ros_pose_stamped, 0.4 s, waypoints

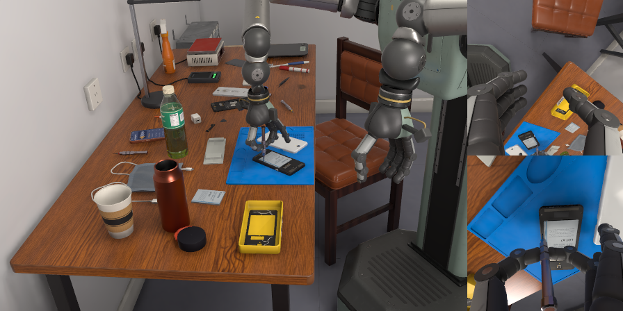R 489 -180 58, -2 6 -100, -93 -38 0, 5, tips 0 -13 129, 23 81 144, 0 10 131, -23 81 144. L 472 291 216, 18 0 -98, 98 -2 18, 52, tips 0 36 145, 23 -34 146, 0 -34 146, -23 -34 146. Base. Camera 1056 971 770, -33 -80 -49, -90 42 -8
right_pose: {position: {x: 0.4891, y: -0.1795, z: 0.0575}, orientation: {x: -0.829, y: 0.558, z: 0.026, w: 0.018}}
right_gripper: {position: 0.0051}
right_thumb: {thumb_x: 0.0000, thumb_y: -0.0130, thumb_z: 0.1289}
right_index: {index_x: 0.0230, index_y: 0.0806, index_z: 0.1445}
right_middle: {middle_x: 0.0000, middle_y: 0.0098, middle_z: 0.1306}
right_ring: {ring_x: -0.0230, ring_y: 0.0810, ring_z: 0.1443}
left_pose: {position: {x: 0.4721, y: 0.2914, z: 0.2163}, orientation: {x: 0.709, y: 0.699, z: 0.067, w: 0.063}}
left_gripper: {position: 0.0525}
left_thumb: {thumb_x: 0.0000, thumb_y: 0.0359, thumb_z: 0.1452}
left_index: {index_x: 0.0230, index_y: -0.0342, index_z: 0.1464}
left_middle: {middle_x: 0.0000, middle_y: -0.0343, middle_z: 0.1465}
left_ring: {ring_x: -0.0230, ring_y: -0.0345, ring_z: 0.1462}
base: {forward: 0.0000, left: 0.0000, turn_left: 0.000}

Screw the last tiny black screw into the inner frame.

right_pose: {position: {x: 0.4882, y: -0.1768, z: 0.0555}, orientation: {x: -0.588, y: 0.809, z: 0.018, w: 0.026}}
right_gripper: {position: 0.0000}
right_thumb: {thumb_x: 0.0000, thumb_y: 0.0082, thumb_z: 0.1123}
right_index: {index_x: 0.0230, index_y: 0.0815, index_z: 0.1439}
right_middle: {middle_x: 0.0000, middle_y: -0.0236, middle_z: 0.0983}
right_ring: {ring_x: -0.0230, ring_y: 0.0815, ring_z: 0.1439}
left_pose: {position: {x: 0.4722, y: 0.2917, z: 0.2160}, orientation: {x: 0.709, y: 0.699, z: 0.067, w: 0.063}}
left_gripper: {position: 0.0529}
left_thumb: {thumb_x: 0.0000, thumb_y: 0.0360, thumb_z: 0.1451}
left_index: {index_x: 0.0230, index_y: -0.0343, index_z: 0.1463}
left_middle: {middle_x: 0.0000, middle_y: -0.0340, middle_z: 0.1466}
left_ring: {ring_x: -0.0230, ring_y: -0.0343, ring_z: 0.1467}
base: {forward: 0.0001, left: 0.0000, turn_left: 0.000}
